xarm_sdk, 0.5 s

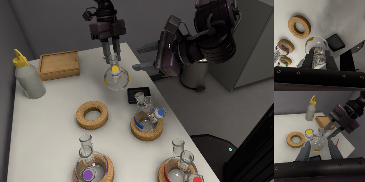R 405 167 234, 88 -5 -47, 18 -89 43, 46. L 518 123 172, -26 29 -92, -31 -93 -21, 29. Camera 237 575 542, 28 -65 -70, -92 -40 1
right.set_servo_cartesian([405.2, 166.6, 233.8, 137.3, -50.5, 46.7])
right.set_gripper_position(356)
left.set_servo_cartesian([518.2, 123.2, 171.9, -167.2, 19.4, -13.9])
left.set_gripper_position(223)

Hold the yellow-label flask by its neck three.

right.set_servo_cartesian([408.1, 168.3, 232.5, 136.3, -50.8, 48.0])
left.set_servo_cartesian([513.5, 96.7, 177.8, -167.8, 19.6, -6.0])
left.set_gripper_position(0)
